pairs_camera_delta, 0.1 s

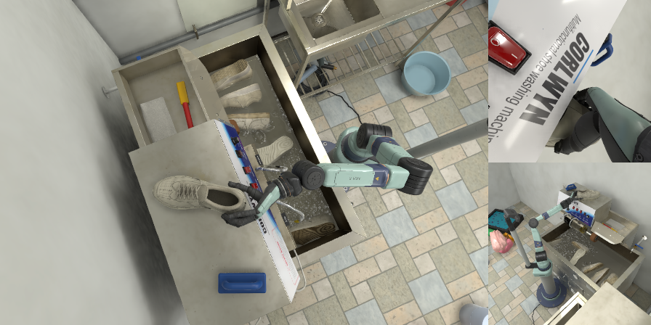R -41 110 820, -98 -18 1, -17 95 -26, 78, tips 13 -2 125, 21 90 126, 4 91 126, -12 90 122, -27 91 109. Camera 1627, 0 -18 -98

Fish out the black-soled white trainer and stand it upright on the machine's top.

position x=+0 y=+0 z=+0 grip=+18 thumb thumb_x=+2 thumb_y=-7 thumb_z=-1 index index_x=+0 index_y=+10 index_z=-1 middle middle_x=+1 middle_y=+10 middle_z=+0 ring ring_x=+0 ring_y=+10 ring_z=+0 little little_x=-1 little_y=+7 little_z=-3
